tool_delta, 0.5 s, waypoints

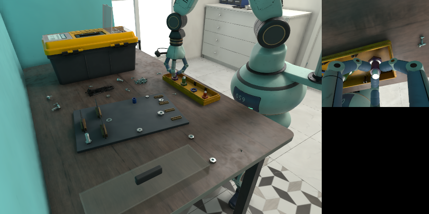R 64 420 972, -1 100 0, 22 1 97, 20, tips 0 -18 132, 16 9 132, -16 8 132. Base. Camera 453, -1 53 85, 100 1 0

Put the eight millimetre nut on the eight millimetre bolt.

R511472461500500492503t500500500i501501501m499501501 B500500500
